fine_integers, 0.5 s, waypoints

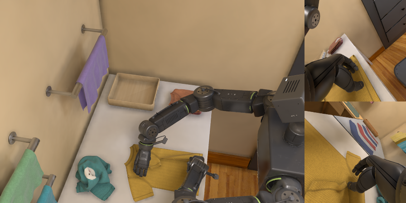R 570 -6 836, 7 0 -100, 0 100 0, 26, tips 12 20 104, 17 59 105, 4 59 105, -11 59 102, -23 61 92. L 334 -53 832, 1 0 -100, 0 100 0, 32, tips 13 -17 104, 18 -61 106, 4 -62 105, -11 -62 102, -23 -63 92. Base. Camera 395 707 2121, 13 -65 -75, -98 -19 0
57017,-588,83609,-18,30674,8,2633,1242,1985,10425,1717,5904,10502,382,5850,10511,-1069,5873,10248,-2330,6085,9176,33445,-5350,83243,-1,31352,-57,3164,1284,-1706,10426,1781,-6096,10551,367,-6165,10478,-1067,-6155,10235,-2283,-6325,9162,0,0,0

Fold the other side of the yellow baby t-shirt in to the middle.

54351,-5379,92355,-11,31389,60,2682,1222,1983,10419,1773,5964,10473,385,5842,10512,-1045,5869,10244,-2266,6098,9207,35030,3817,90584,-52,31368,-23,3222,1291,-1614,10458,1784,-6090,10553,359,-6216,10473,-1065,-6160,10231,-2306,-6323,9201,2,2,4
